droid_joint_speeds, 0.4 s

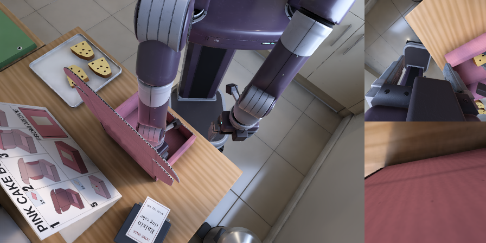R joints 15 50 30 87 0 13 30, 422 -289 16, -1 0 -100, -71 -71 1, 79. L joints -36 40 21 88 0 32 36, 410 -61 137, 0 0 -100, 0 -100 0, 94. Torso joints 780. Base. Camera 644 -283 782, -40 12 -91, 5 99 11

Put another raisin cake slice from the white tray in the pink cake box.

[0.00, -0.13, -0.01, 0.09, 0.00, 0.05, 0.00, 0.16, 0.00, 0.00, 0.00, 0.00, 0.00, 0.00, 0.00, 0.00, 0.000, 0.000, 0.000, 0.000]
